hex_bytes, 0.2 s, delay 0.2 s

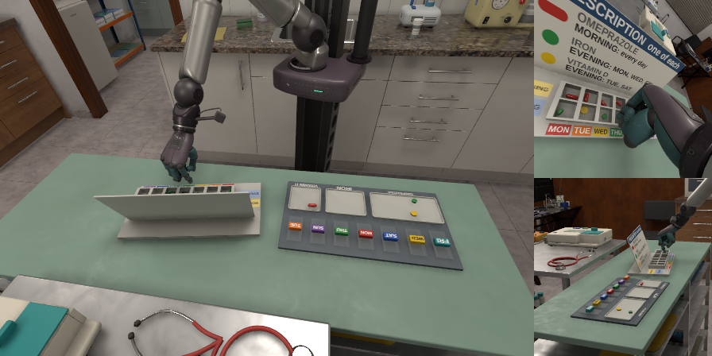R -247 540 567, 1 100 1, -36 1 -93, 0, tips 21 44 81, 17 48 125, 6 44 74, -10 40 66, -22 39 59. Base. Camera 1414, -3 69 72, 100 4 0

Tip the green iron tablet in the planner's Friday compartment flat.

6B58DF81F7F68078BFFFF800800800800800800800800800800800800800800800800800800
